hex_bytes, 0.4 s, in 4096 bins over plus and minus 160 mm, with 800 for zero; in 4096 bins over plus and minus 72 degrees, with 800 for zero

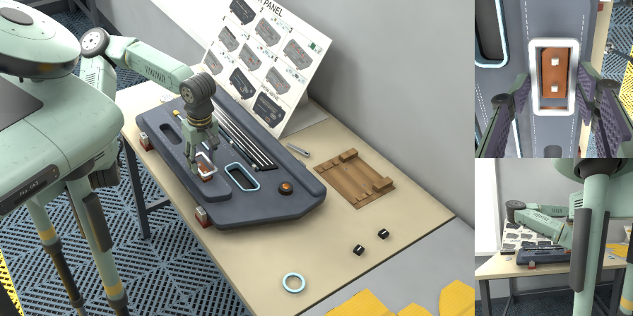R -96 959 992, 0 100 0, -84 0 -55, 51. Base. Camera 1903, 0 69 72, 100 0 0

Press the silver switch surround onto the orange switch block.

800803860800800800A80800800800
